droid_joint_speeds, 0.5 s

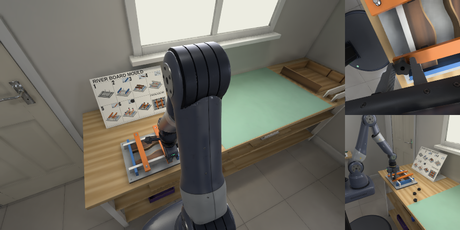R joints 5 30 118 1 32 89, 370 -27 860, 1 1 -100, 100 -9 1, 31. Torso joints 496. Base. Camera 14 120 1524, 64 -30 -71, -42 -91 0

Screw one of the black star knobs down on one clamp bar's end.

[-0.01, 0.00, -0.01, -0.02, 0.01, 1.98, 1.00, 0.000, 0.000, 0.000, 0.000]
